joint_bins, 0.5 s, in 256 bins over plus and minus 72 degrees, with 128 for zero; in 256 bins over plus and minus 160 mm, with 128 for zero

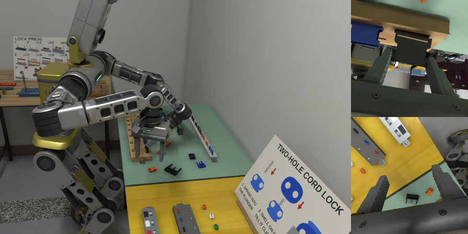R joints 139 77 -127 104 -78 99 -56, 381 -410 222, 0 -1 -100, -98 17 0, 70. L joints 73 1 -86 62 -60 96 -105, 341 -80 72, -71 -21 -67, 24 -97 5, 56. Torso joints 331. Base. Camera 454 -1239 790, 0 89 -45, 100 3 7

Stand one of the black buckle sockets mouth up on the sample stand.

128 128 128 128 128 128 128 162 127 130 128 132 127 126 129 106 128 128 128 128
